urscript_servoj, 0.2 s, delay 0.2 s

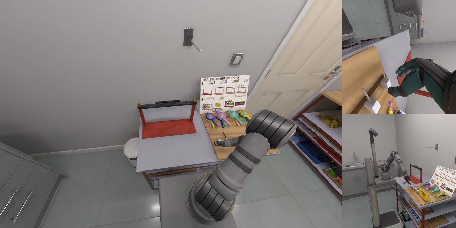R joints 52 36 -12 111 -126 -72 -20, 332 -232 897, 57 -1 -82, 2 100 0, 38, tips 13 15 104, 18 65 106, 4 66 105. Torso joints 582. Base. Head -8 47. Camera 18 147 1554, 68 -9 -73, -14 -99 0
servoj([0.9064, 0.6222, -0.2131, 1.9439, -2.2039, -1.2635, -0.3476])
rq_move(135)
set_thumb([0.013, 0.015, 0.104])
set_index([0.018, 0.065, 0.106])
set_middle([0.004, 0.066, 0.105])
set_torso([0.582])
set_base([0.000, 0.000, 0.0000])
set_head([-0.1389, 0.8212])

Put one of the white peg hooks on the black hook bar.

servoj([0.9061, 0.6224, -0.2128, 1.9440, -2.2035, -1.2618, -0.3476])
rq_move(220)
set_thumb([0.015, 0.040, 0.098])
set_index([0.018, 0.047, 0.101])
set_middle([0.004, 0.056, 0.103])
